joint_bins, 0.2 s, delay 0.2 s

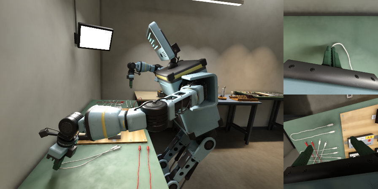R joints 51 104 -16 113 106 -94 18, 354 -507 218, 0 0 -100, 0 100 0, 110. L joints 103 41 -85 53 -94 60 -3, 706 391 24, 37 -10 -92, -26 -97 0, 2. Torso joints 417. Base. Camera 454 924 443, -15 -97 -21, -99 14 5

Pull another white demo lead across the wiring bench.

128 128 128 128 128 128 128 255 139 151 129 180 111 133 172 1 128 128 128 128
